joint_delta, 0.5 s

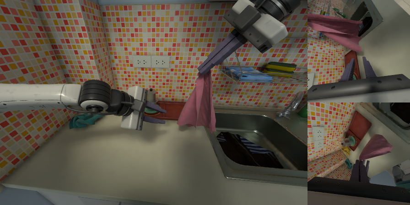R joints 138 37 -112 77 -41 73 -83, 536 -115 359, 28 52 -81, -78 -37 -50, 2. L joints 107 46 -100 121 -110 40 -18, 509 12 173, 52 -60 -61, -73 5 -68, 32. Torso joints 361. Base. Head 6 31. Camera 159 9 453, 85 9 -52, 10 -99 0

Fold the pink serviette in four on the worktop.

R489503488464550522614501 L465504527503486499697500 B500500500
